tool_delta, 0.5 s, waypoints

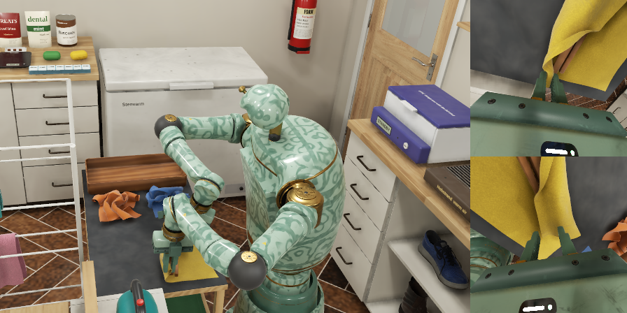R -68 1091 1371, -32 95 5, -94 -32 13, 36. L -101 1085 1203, -9 100 -2, 96 9 27, 11. Base. Camera 1132, 4 50 87, 100 -8 0

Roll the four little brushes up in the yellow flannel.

R505496514497500504500 L500500500500500500496 B500500500
